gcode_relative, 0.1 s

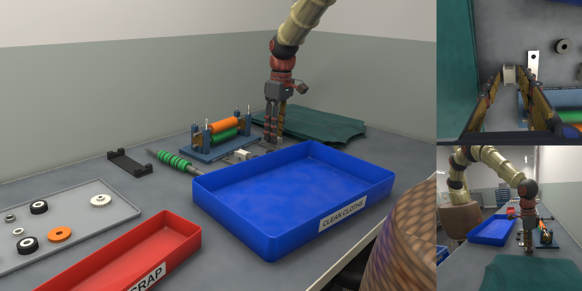R 728 -328 32, 1 0 -100, -17 99 0, 39. Base. Camera 28 470 434, 72 -58 -39, -62 -79 2

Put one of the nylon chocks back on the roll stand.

G91 G1 X0.0 Y0.0 Z0.0 A0.0 B0.0 C0.0 S13.6
